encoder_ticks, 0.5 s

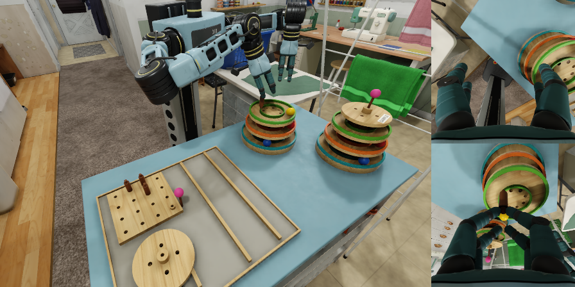R joints 83 47 -66 121 82 -89 -57, 457 -94 236, 31 25 -92, -62 78 0, 7, tips 18 -11 131, 19 12 131, -19 10 130, -19 -9 130. L joints 95 43 -79 111 -82 102 3, 426 137 223, 0 0 -100, 41 -91 0, 112, tips 19 66 131, 19 -66 131, -19 -66 131, -19 66 131. Torso joints 668. Base. Camera 728 -740 555, -48 61 -63, 80 60 -3
2987,2577,1296,3420,2977,1034,1403,7,18,-11,131,19,12,131,-19,10,130,-19,-9,130,3125,2537,1146,3306,1115,3207,2079,112,19,66,131,19,-66,131,-19,-66,131,-19,66,131,668,0,0,2048

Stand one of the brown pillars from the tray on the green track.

2964,2519,1264,3398,2924,1066,1405,0,18,-8,130,18,6,128,-19,6,129,-19,-5,129,3124,2537,1147,3306,1115,3206,2079,112,19,66,131,19,-66,131,-19,-66,131,-19,66,131,668,0,0,2048
